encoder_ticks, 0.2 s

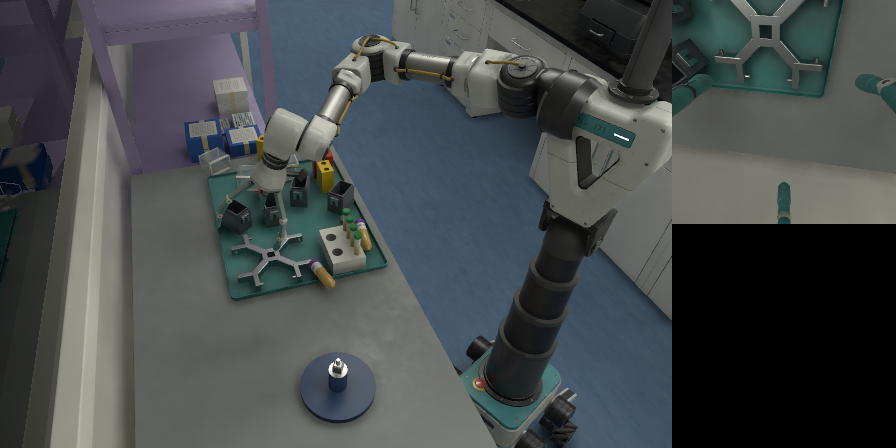R joints 66 80 -75 111 63 -79 -5, 539 -552 201, 23 -24 -94, 78 63 3, 159, tips 0 -86 200, 74 43 200, -74 43 200. Torso joints 445. Base. Camera 1022 299 1054, -50 -56 -66, -75 66 1
2803,2956,1194,3306,2768,1147,1991,159,0,-86,200,74,43,200,-74,43,200,445,0,0,2048

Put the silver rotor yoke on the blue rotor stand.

2818,2952,1203,3259,2864,1099,1822,160,0,-87,200,74,43,200,-74,43,200,445,0,0,2048
